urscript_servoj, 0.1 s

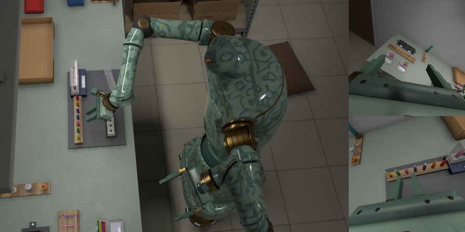R joints 108 13 -110 91 -156 79 71, 650 -25 873, 70 1 -72, 1 -100 0, 23. L joints -12 79 89 131 -139 124 5, 383 472 1196, 83 17 -53, 31 -93 20, 110. Torso joints 222. Base. Camera 536 965 2573, -12 -49 -86, -99 10 8
servoj([1.8811, 0.2333, -1.9117, 1.5934, -2.7163, 1.3808, 1.2392]) # right
rq_move(201) # right
servoj([-0.2063, 1.3750, 1.5452, 2.2818, -2.4319, 2.1666, 0.0800]) # left
rq_move(0) # left
set_torso([0.222])
set_base([0.000, 0.000, 0.0000])

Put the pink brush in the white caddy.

servoj([1.8533, 0.1976, -1.9505, 1.4887, -2.6882, 1.2814, 1.2605]) # right
servoj([-0.2070, 1.3732, 1.5421, 2.2837, -2.4314, 2.1628, 0.0825]) # left
set_torso([0.223])
set_base([0.000, 0.000, 0.0001])
